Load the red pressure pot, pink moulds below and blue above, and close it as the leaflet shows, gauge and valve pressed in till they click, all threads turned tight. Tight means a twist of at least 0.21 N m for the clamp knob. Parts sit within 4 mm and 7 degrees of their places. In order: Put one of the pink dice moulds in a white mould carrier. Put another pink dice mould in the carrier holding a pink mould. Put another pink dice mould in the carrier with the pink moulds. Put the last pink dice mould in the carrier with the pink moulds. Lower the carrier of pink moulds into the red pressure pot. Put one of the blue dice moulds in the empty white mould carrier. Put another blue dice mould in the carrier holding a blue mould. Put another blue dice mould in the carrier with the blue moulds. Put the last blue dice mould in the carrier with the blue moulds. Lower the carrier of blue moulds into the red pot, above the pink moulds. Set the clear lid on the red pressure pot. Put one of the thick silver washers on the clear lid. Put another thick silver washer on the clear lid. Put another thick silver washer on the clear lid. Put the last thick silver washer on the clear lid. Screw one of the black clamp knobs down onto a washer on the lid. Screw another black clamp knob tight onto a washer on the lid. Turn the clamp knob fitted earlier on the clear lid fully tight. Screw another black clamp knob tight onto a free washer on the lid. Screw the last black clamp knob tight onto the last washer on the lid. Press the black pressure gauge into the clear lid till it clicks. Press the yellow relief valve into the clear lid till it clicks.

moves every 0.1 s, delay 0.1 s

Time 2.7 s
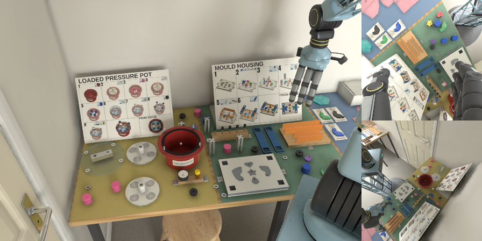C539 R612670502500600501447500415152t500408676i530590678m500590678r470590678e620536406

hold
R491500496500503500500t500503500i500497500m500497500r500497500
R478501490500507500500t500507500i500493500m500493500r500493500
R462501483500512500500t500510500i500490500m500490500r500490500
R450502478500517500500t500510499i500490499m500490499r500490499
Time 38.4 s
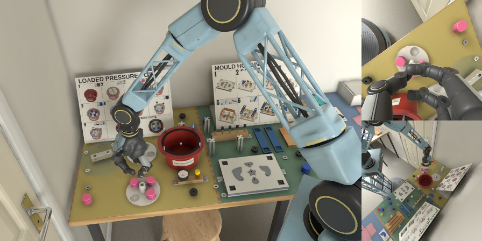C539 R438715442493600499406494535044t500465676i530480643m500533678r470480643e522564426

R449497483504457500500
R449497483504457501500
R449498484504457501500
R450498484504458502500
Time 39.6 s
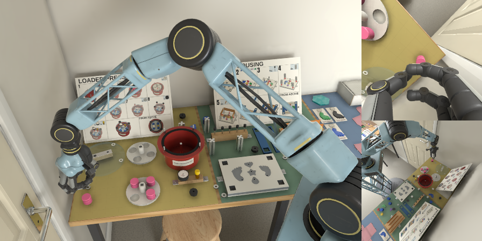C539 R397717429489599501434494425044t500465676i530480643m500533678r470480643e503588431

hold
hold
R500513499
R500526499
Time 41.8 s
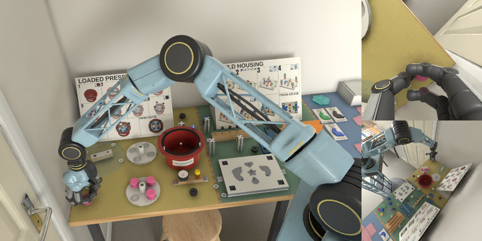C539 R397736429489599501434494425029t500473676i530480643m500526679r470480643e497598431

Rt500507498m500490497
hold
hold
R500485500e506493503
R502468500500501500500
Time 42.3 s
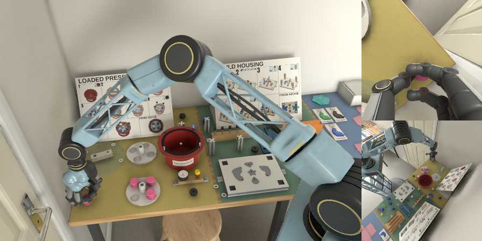C539 R397734429490599501434494425029t500474676i530480643m500526679r470480643e498598432

R509452501500507500500
R518447500500515500500
R531457501500526500500
R543472502500535500500
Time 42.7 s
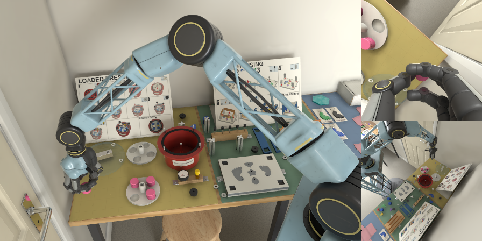C539 R404715429489599504420494441029t500474676i530480643m500526679r470480643e507580428

R549486503499541499500e521457479
R551491502499543499500e518463478
R552497502500544499500e515467476
R553500502500544499500
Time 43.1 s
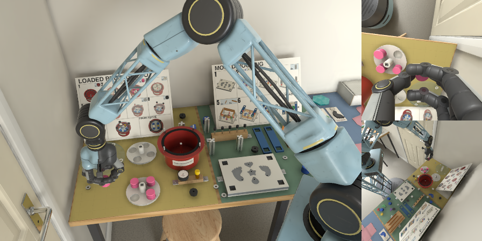C539 R425711430493599509400493498029t500474676i530480643m500526679r470480643e514563418

R547514502500539499500
R539531503500532499500
R524539501500521499500
R510534500
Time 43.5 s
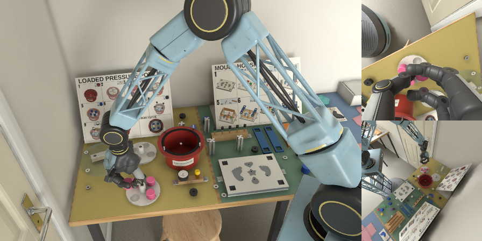C539 R441721430498599510410494543029t500474676i530480643m500526679r470480643e512560412

R502521499
R500508500500500500500
hold
hold
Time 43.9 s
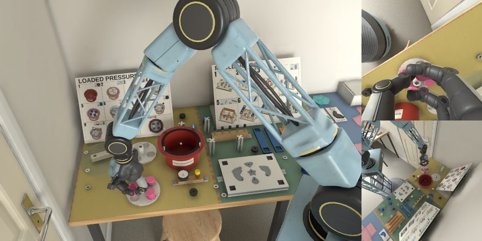C539 R442726430498599510411494545029t500474676i530480643m500526679r470480643e509563412

R502504500
R503509500
R503512500
R501512500
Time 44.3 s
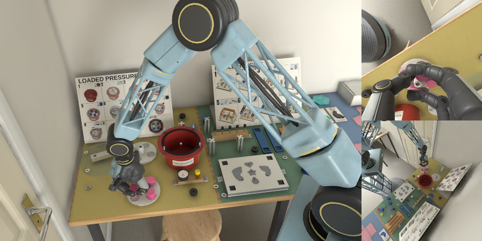C539 R443729430498599510411494545029t500474676i530480643m500526679r470480643e508564412

R500511500
R500509499
R500508500
R500508500
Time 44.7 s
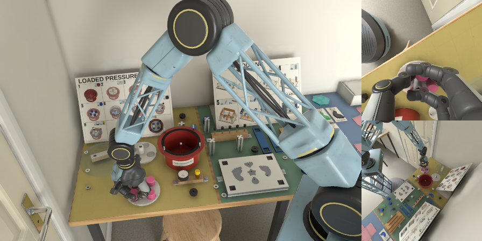C539 R443734430498599510411494545029t500474676i530480643m500526679r470480643e505567412

hold
hold
hold
R501500500
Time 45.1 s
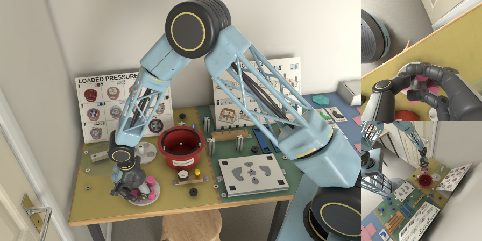C539 R443735430498599510411494545029t500474676i530480643m500526679r470480643e505568412

hold
hold
Rt500486500m500509500
Rt500487499m500508500
Rm500508500
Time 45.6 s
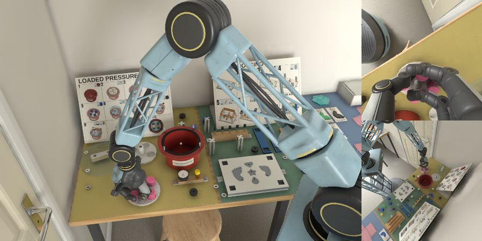C539 R443735430498599510411494545031t500472676i530480643m500527678r470480643e505568412

Rt500493499
Rt500500501m500500499
Rt500503501m500499500
hold
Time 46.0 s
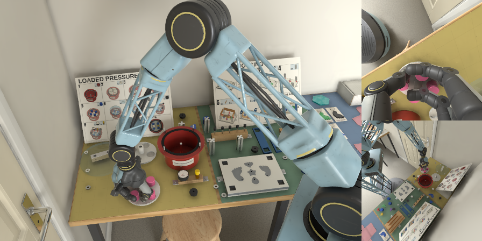C539 R443735430498599510411494545049t500461676i530480643m500534678r470480643e505568412

Rt500503500m500499500
hold
hold
R500487500
R500475501500498500500
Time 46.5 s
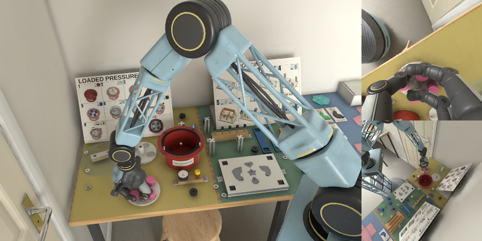C539 R443734430498599510411494545045t500465676i530480643m500533678r470480643e505567412

R503468508499490499500
R507471516497481499500e535489529
R509474523495476498500
R510478524494474498500
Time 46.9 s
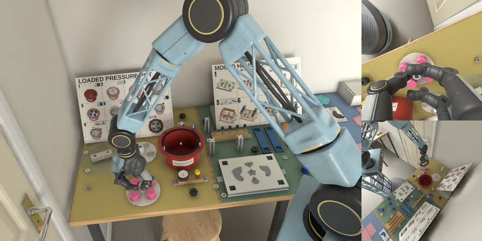C539 R445722434498600508404495528045t500465676i530480643m500533678r470480643e514562416

R508481522495474497500
R507486519496478498500
R505490514497484498500
R503496507498492499500
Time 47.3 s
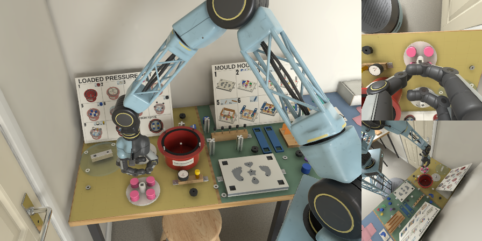C539 R449715443500600501400500492045t500465676i530480643m500533678r470480643e529563431

hold
R500500500500500500500
hold
R500503498
R500515492
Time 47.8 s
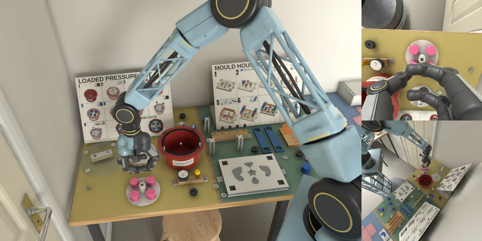C539 R449714444500600500401500490045t500465676i530480643m500533678r470480643e530563432

R501527488
R502533489
R502532492
R501529496500499500500e487517505
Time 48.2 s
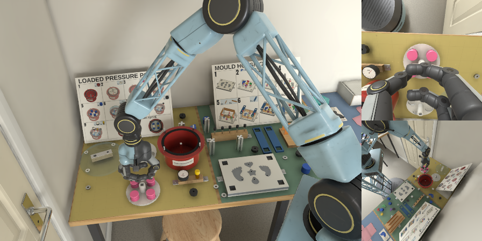C539 R449724440500600500401500490045t500465676i530480643m500533678r470480643e525567432

R500523499e490514505
R500512500e495507503
Re498501500
hold
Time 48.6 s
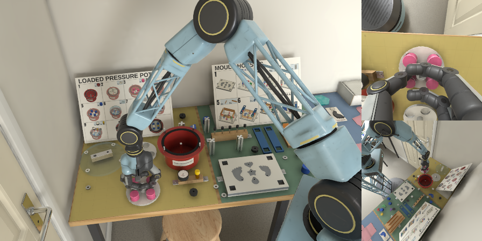C539 R449733439500600500401500489045t500465676i530480643m500533678r470480643e520573434

hold
Rt500513500m500491501
hold
Rm500490500
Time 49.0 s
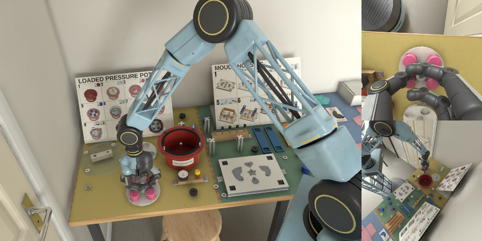C539 R449733439500600500401500489036t500470676i530480643m500529679r470480643e520573434

Rm500491499
Rt500503499m500494499
Rt500503499m500494499
Rt500504498m500491498
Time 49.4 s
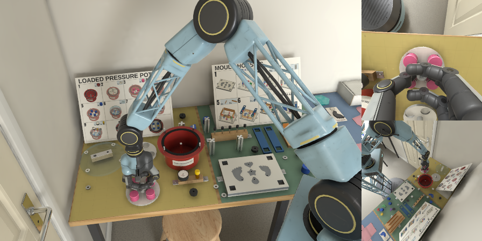C539 R449733439500600500401500489021t500476676i530480643m500521679r470480643e520573434

Rt500505498m500489498
Rt500506498m500487497
Rt500507498m500486496
Rt500508498m500486495
hold
R500498500
R500485500
R500469500
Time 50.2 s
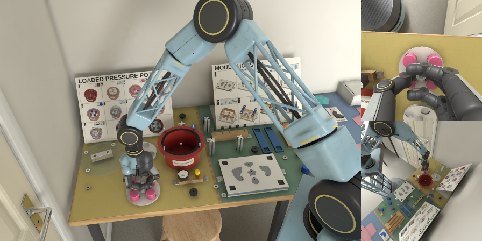C539 R449733439500600500401500489020t500476676i530480643m500519679r470480643e521571434

R500451500
R501441501e529469490
R506437508e535468491
R513441516e537471493
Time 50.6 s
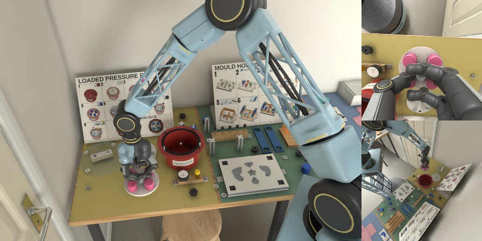C539 R449715439500600500401500489020t500476676i530480643m500519679r470480643e529562430

R525457530e538479500
R535475542e537488508
R541489550e536495513
R543495551e533499515
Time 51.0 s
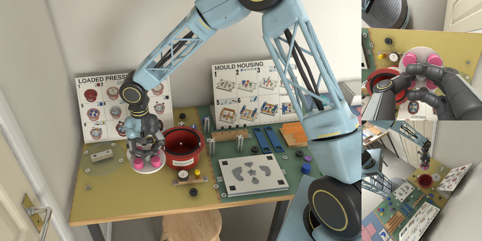C539 R461696453500600500401500489020t500476676i530480643m500519679r470480643e548552431

R543498550500499500500e532501515
R542499550e530502515
R539505547e525506516
R533512540e518510517
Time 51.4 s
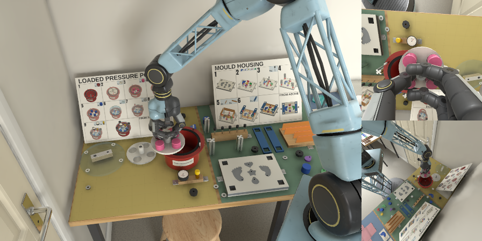C539 R477696471500600500401500488020t500476676i530480643m500519679r470480643e559552435

R521520524
R509522510
R501515501
R499505500
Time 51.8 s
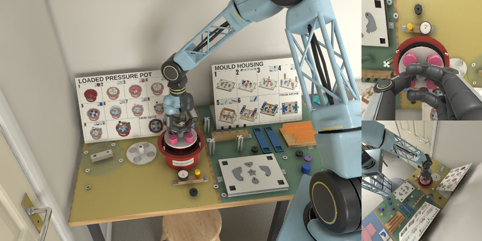C539 R487703483500600500401500488020t500476676i530480643m500519679r470480643e563557442

hold
hold
R500501500500499500500
R500503500500498500500
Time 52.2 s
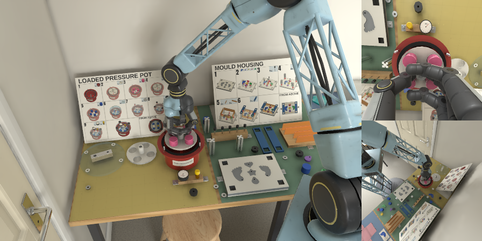C539 R487705483500600500401500488020t500476676i530480643m500519679r470480643e562558442

R500505501
R500506500
R500505500
R500503500
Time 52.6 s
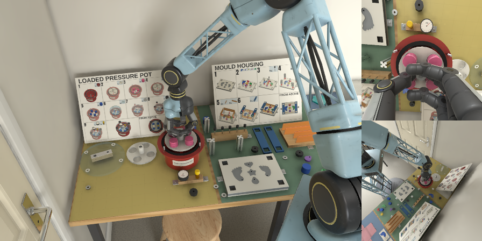C539 R487707483500600500401500486020t500476676i530480643m500519679r470480643e562559444

R500505500
R500508499
R500509499
R500508500
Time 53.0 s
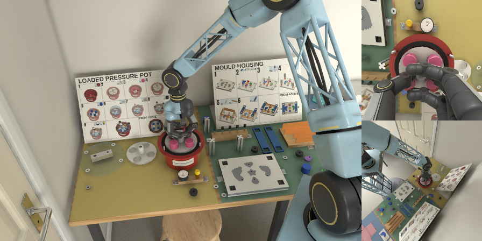C539 R487709483500600500401500486020t500476676i530480643m500519679r470480643e561560444

R500505500
hold
hold
R501499500
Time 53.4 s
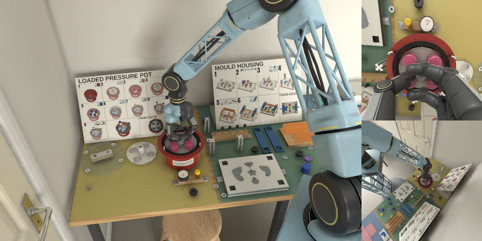C539 R487712483500600500401500486020t500476676i530480643m500519679r470480643e560561445

hold
hold
R500510500
R500522500
R500529500
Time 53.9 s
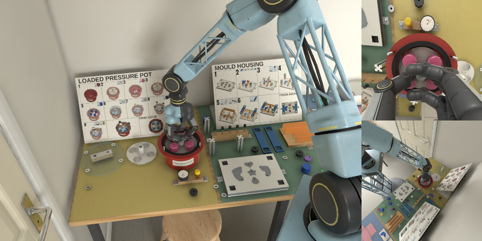C539 R487716483500600500401500486020t500476676i530480643m500519679r470480643e558564447

R500528500
R500526499e491516510
R500524499e492515509
R500518500e493512506
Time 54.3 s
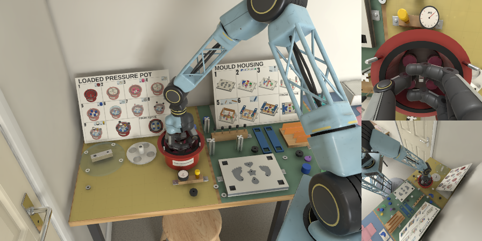C539 R487728483500600500401500486020t500476676i530480643m500519679r470480643e555571451

R500511500e495507504
R501505500t500502499m500499499e498504502
Rt500503499m500499498
R501500500t500504498m500498497
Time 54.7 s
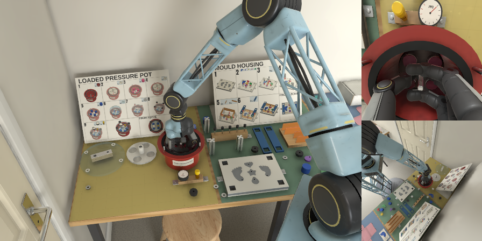C539 R486731483501600500401501486021t500476677i530480643m500520679r470480643e553572452

Rt500505497
Rt500499498m500500498
Rt500495498m500502499
Rt500491499m500505501
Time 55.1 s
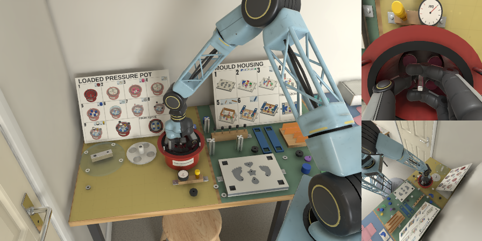C539 R486731483501600500401501486021t500475676i530480643m500520677r470480643e552573452

Rt500489499m500508502
Rt500486500m500512503
Rt500485500m500515504
hold
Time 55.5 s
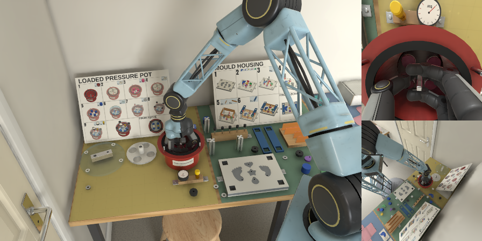C539 R486732483499600500401499486024t500472676i530480643m500520679r470480643e553573452

hold
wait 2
R504487501
R504475501
R502458501
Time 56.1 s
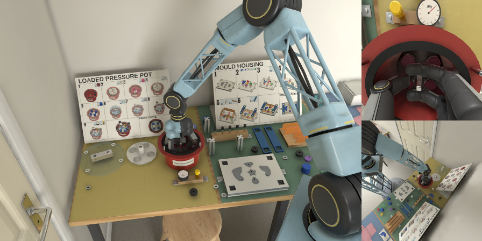C539 R486730483500600500401500486029t500470676i530480643m500522681r470480643e555570451

R501453500m500496497
R499455500m500493497
R500458500e516480486
R500465499e513485489
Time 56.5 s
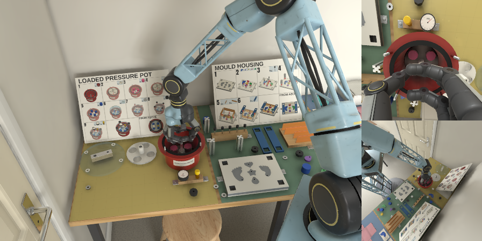C539 R487713483500600501401500486043t500459676i530480643m500526679r470480643e560562445

R500476500e508490493
R499488500
hold
hold
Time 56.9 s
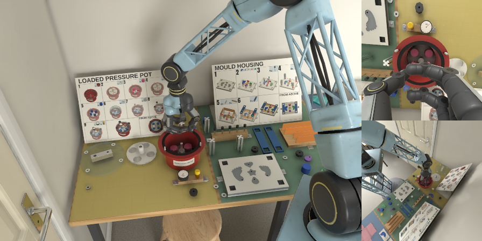C539 R487702483500600500401500486042t500459676i530480643m500525678r470480643e563556441

hold
Ri500509510r500508510
Ri500510511r500510511
Ri500511510r500511510
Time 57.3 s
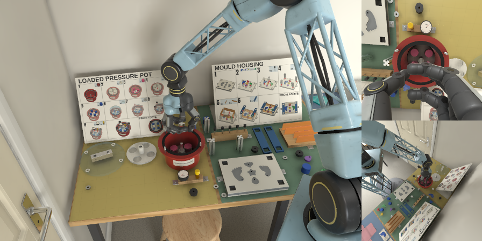C539 R487702483500600500401500486042t500459676i530483648m500525678r470483648e563557441

Ri500512510r500512510
Ri500512509r500512509
Ri500513509r500513509
Ri500513508r500513508
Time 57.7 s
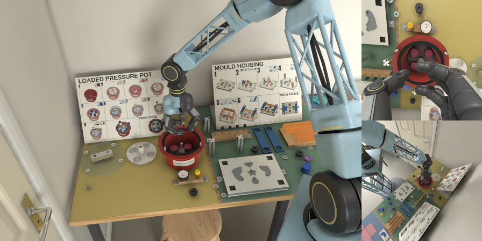C539 R487702483500600500401500486042t500459676i530498660m500525678r470498661e563557441

Ri500514508r500514508
Ri500514507r500514507
Ri500515506r500515506
Ri500515506r500515506
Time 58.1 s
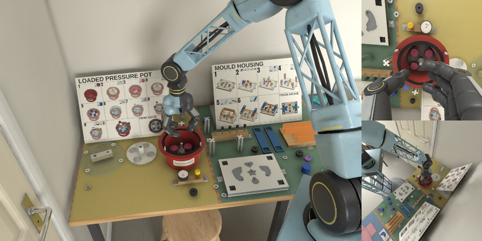C539 R487702483500600500401500486042t500459676i530516671m500525678r470516671e563557441

Ri500515505r500516505
Rt500507500i500516504m500508500r500516504
Ri500516503r500516503
Rt500506500i500516503r500516503
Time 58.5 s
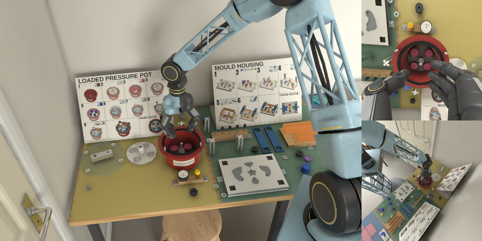C539 R487702483500600500401500486043t500461676i530533676m500528678r470533676e563557441

Ri500517502r500517502
Ri500517501r500517501
Ri500517500r500517500
Ri500517499r500517499
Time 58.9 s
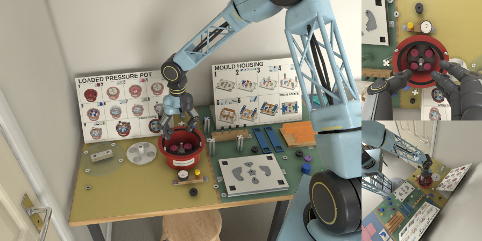C539 R487702483500600500401500486044t500465676i530553679m500533679r470553679e563557441

Ri500517498r500517498
Ri500517498r500517498
Ri500517497r500517497
Ri500517496r500517496
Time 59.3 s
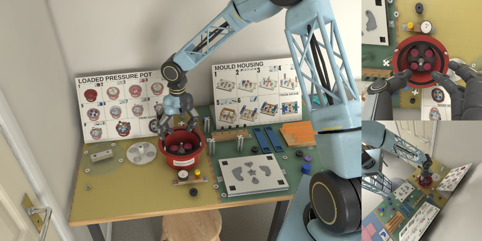C539 R487702483500600500401500486044t500465676i530574677m500533679r470574677e563557441

Ri500517495r500517495
Ri500515495r500516494
R501500502500501500500i500512496r500513495
R507499512500507500500i500509497r500510496
